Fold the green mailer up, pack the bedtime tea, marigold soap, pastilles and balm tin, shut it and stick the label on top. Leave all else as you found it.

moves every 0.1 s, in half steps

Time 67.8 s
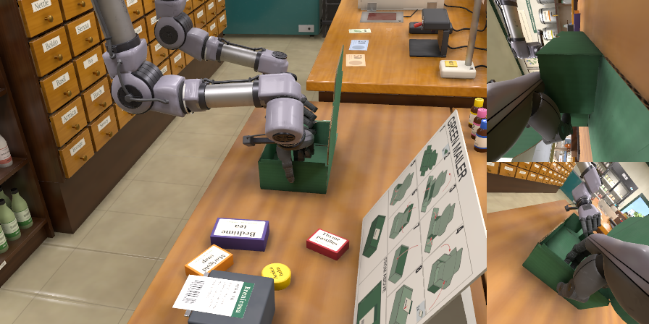C530 R518653507509599507516492598032t515524624i523571625m505571624r489540563l473538557e438595505 L540654557576549458528534590000t511464609i521452609m505455563r488457555l472460551e444595615

Rt500507499i500496500m500497500
R500502497497500500500t500508499i500495500m500497500r500500499
R499502496496500501500t500509498i500494499m500497499l500500499
Rt500510498i500493499m500496499r500500499
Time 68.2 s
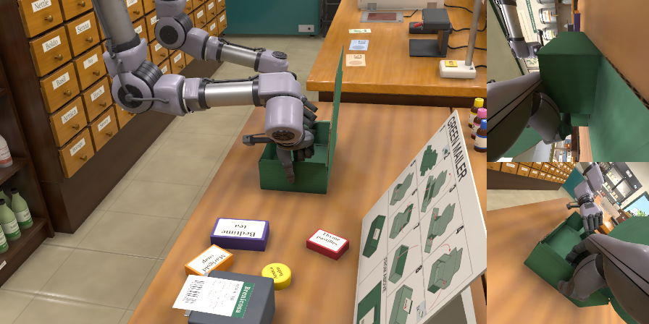C530 R518654507510599504516494599027t515527623i523570625m505568624r489541562l473538557e438595505 L540654557576549458528534590000t511464609i521452609m505455563r488457555l472460551e444595615

R499502496498500501500t500511497i500492498m500495499r500500499
R499502496498500501500t501512497i500492498m500495499l500500499
R499500496497500500500t501513497i500492498m500495499r500500499
R499500498497500500500t501514496i500492498
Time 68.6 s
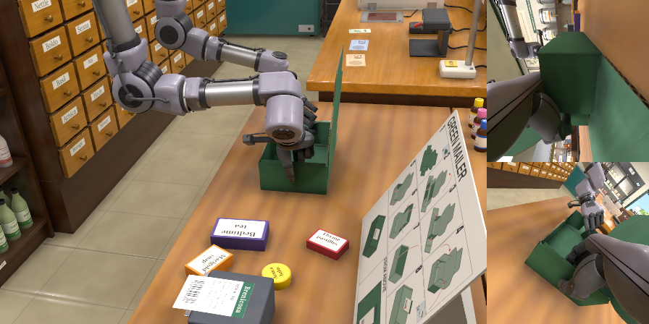C530 R518654506510600502516496599021t515530623i522567624m505565624r488541561l473538555e438595506 L540655557576549458528534590000t511464609i521452609m505455563r488457555l472460551e444595615

Rt501515496i499491498m500494498r500500499
Rt501516496i499490498m500493498l500500499
R500504500t501517495
R500506500t502519494i499489497m500492497r500500499
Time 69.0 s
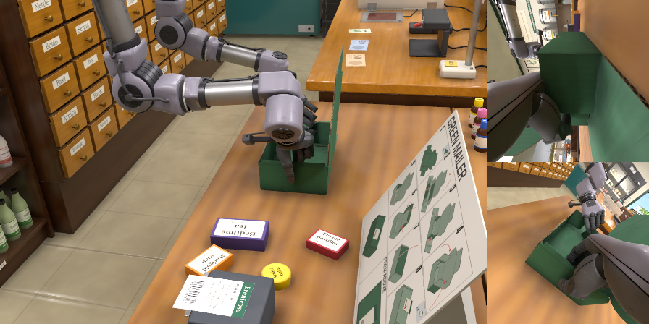C530 R518654506510600501516497599019t515531623i522566625m505564624r488541560l473538555e438595506 L540655557576549458528534590000t511464609i521452609m505455563r488457555l472460551e444595615

R500508500t502520493i499488497m500491497
R500510500t502521493l500501499
Rt502522492i499488496m500491496
hold
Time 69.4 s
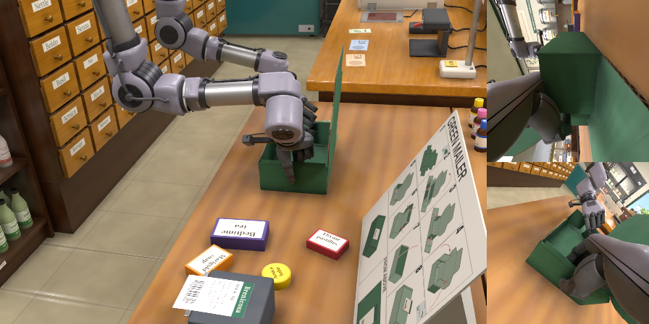C530 R518654505510600501516497599017t515532623i522564625m505563624r488542559l473539554e438595506 L540655557576549458528534590000t511464609i521452609m505455563r488457555l472460551e444595615

Rt502524492i499487496m500490496r500500499
Rt502525491i499487496
R500508500503500500500
R500508500516500498500t503526490i499486495m500488495l500500499
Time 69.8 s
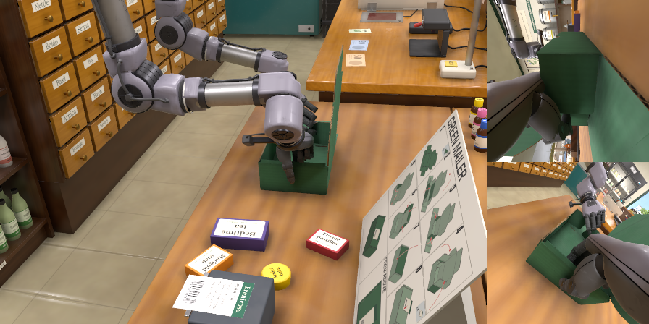C530 R517654505510600502516497599015t514533623i522564625m505563624r488542558l472539553e438595506 L540655557576549458528534590000t511464609i521452609m505455563r488457555l472460551e444595615

R499506496528500495500
R498506494534500493500t503528488i499485494m500488494
R498506494537500493500
R498506494537500493500t503529487i499485495m500488494r500500499
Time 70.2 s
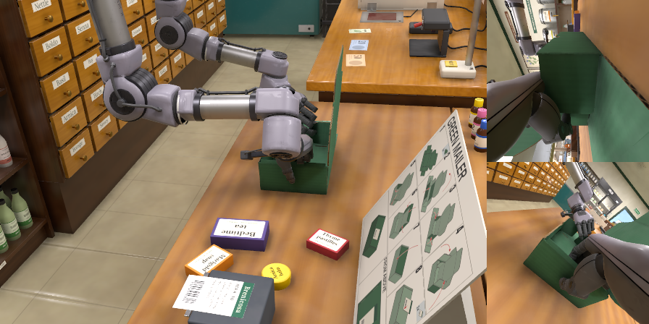C530 R518654505514596523514475596014t515533623i522562624m505561624r488543558l472539552e436595494 L540655557576549458528534590000t511464609i521452609m505455563r488457555l472460551e444595615

R498506494537502493500t503530487m500487494
R498506494538502495500t503531486i499485494m500487493l500501499
R498504494536500496500i499484493m500485492
R498504497525500497500t504531485i499483493
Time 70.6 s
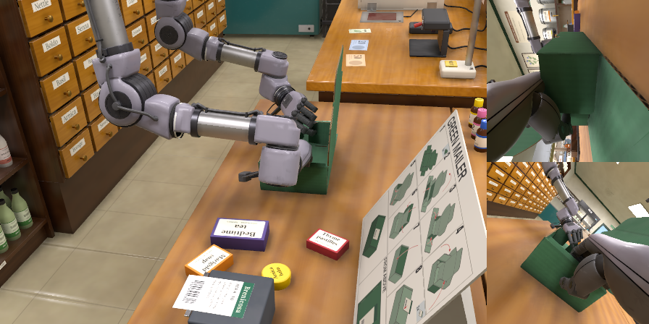C530 R517653504519587546513452587013t514534623i522563625m505562624r488544558l472540552e438593483 L540655557576549458528534590000t511464609i521452609m505455563r488457555l472460551e444595615

R500502500t504532485i499482493m500484491
hold
R500502503501500502500m500483490r500500498
R500502507491500504500
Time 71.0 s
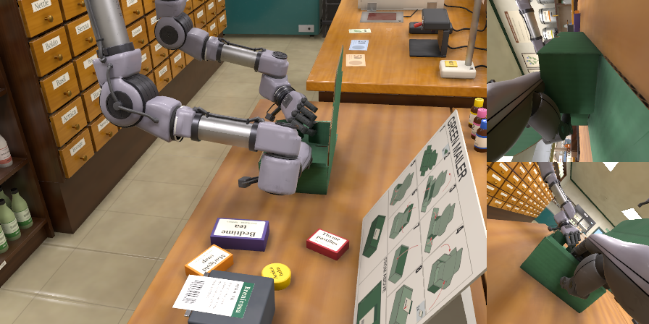C530 R517653504519585548512449585012t514535622i522563625m505562625r488543558l472540551e438593482 L540655557576549458528534590000t511464609i521452609m505455563r488457555l472460551e444595615

R501504509477500506500
R501506512470500507500
R501506512469500508500
R501508514468500511500t505533484i499481492m500482490r500499500l500500499
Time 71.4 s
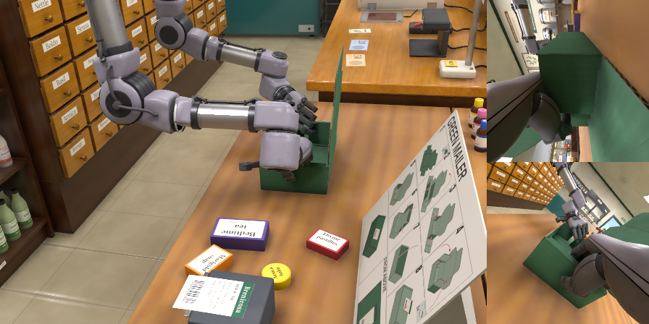C530 R517654504517593531514466593007t514537622i522559624m505559623r488544555l472540551e436595490 L540655557576549458528534590000t511464609i521452609m505455563r488457555l472460551e444595615

R501510514468500511500
R501510514467500509500
R501510514470500509500t505533483i499486494m500486492 L498502501
R501510512480500507500
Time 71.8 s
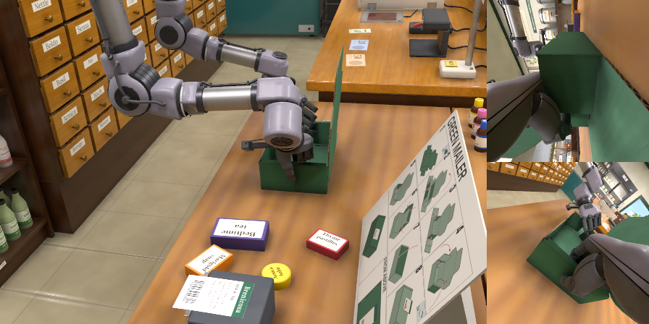C530 R518654505512599507516491598003t514537623i521555623m505555621r488543555l472540551e437595503 L540655557576549458528534590000t511464609i521452609m505455563r488457555l472460551e444595615

Rt505534483i499487495m500488494
hold
hold
hold
R490512503501504502500t504529487i499491497m500491496
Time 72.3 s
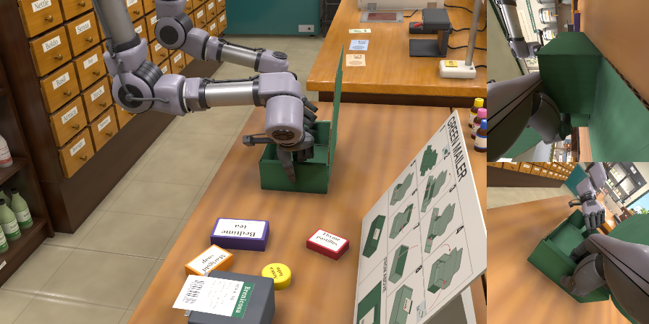C530 R518654505510600501516497599003t514537623i521555623m505554621r488543555l472540551e438595506 L540655557576549458528534590000t511464609i521452609m505455563r488457555l472460551e444595615

R482516498501506502500t503525489i500493497m500493497 Lt507474483i499520483
R482524498t504522491i500494498m500494497
R483530500500502503500t503516495i500495499m500495498
R483536500t501505499i500498500m500498500
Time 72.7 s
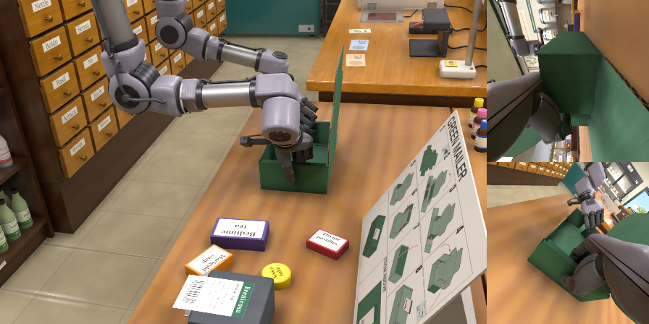C530 R517654505511599502519496598003t513537623i521556623m505556622r488543555l472540551e436595505 L540655557576549458528534590000t511464609i521452609m505455563r488457555l472460551e444595615

R483540500t500499500i500499500m500499500
R482542498501500504500i500501499m500501500
R482540496i500501500m500501500
R481536494i500501500r500500502
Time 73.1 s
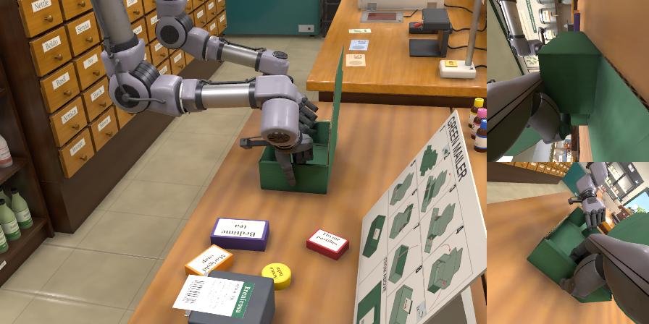C530 R518656505513599501519497598009t513532624i521556623m505556622r488543553l472540551e436595506 L540655558576549458528534590000t511463609i521452609m505455563r488457555l472460551e444595615

Ri500499500m500499500
Rt500505499
Rt500506499
Rt500507498
Rr500500503
R481532494t501508498r500500504 Lt505480488i499516488
R489520495502500503500t501508497 L495500496t502493496i500506496
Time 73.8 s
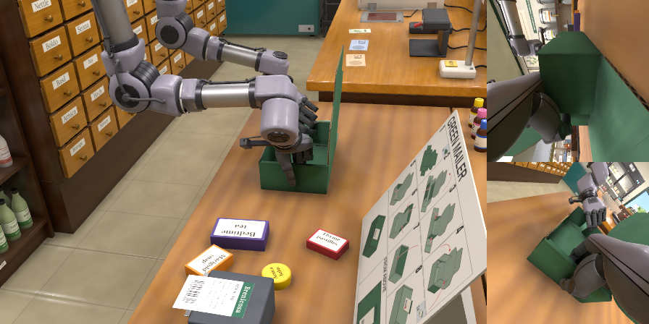C530 R518656505513599500519498598008t513533624i521556623m505555622r488543553l472540551e436595506 L540655558576549458528534590000t511464609i521452609m505455563r488457555l472460551e444595615

R496510498500500500500t501509497r500500505 Lt500501500i500500501
R497508500r500500505 L496498495i500499500
Rt502503500i500504502m500505503r500498514l501497508 L496494495t500501500
Rt502505500i500502501m500503502r500497511 L498488497i500499500
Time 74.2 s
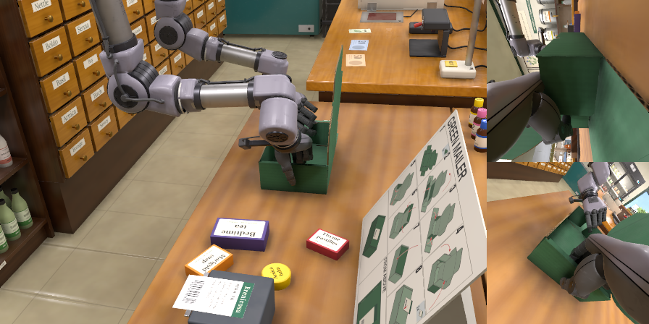C530 R518656505514599499518498598007t513534623i521556624m505556622r488543555l472540551e435595507 L539654557576549458528534590000t511465610i521451610m505455563r488457555l472460551e443596614

Rt502509498i500499500m500500501r500498506l500499504 L499480498500502500500t500503499i500497500
Rt501499501i500502500m500502501r500500506l500500503 L496474501505510511500t502506499i501491500m500501503r500501503l500501502
R497514502t500498501r500500507 L492468506511520526500t503508499i501487500m500502507r500501505l500501504
Rt500498501r500500508 L491460519516524540500t503509501i501487500m500502507r500501505l500501504
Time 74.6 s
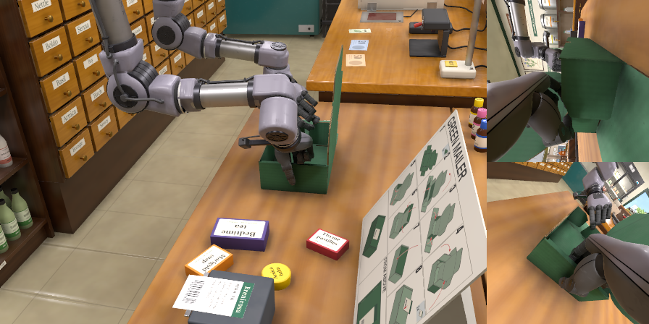C530 R518655505515599500519498598011t515533624i522559625m505559625r489540560l473537559e435595506 L538649556568557454532533589007t513471609i522443609m505456566r488457558l472461552e442595614

Rr500500509 L491458536521524549500t502500500i500497500m500501507r500501505l500501505
Rr500500509 L494468563518514556500t501500500i500498500m500500505r500501505l500501504
Rr500501509 L500480586518504559500t501502499i500496500r500501504l500501504
Rr500501508 L508504600518496556500t501508500i501492500r500501503
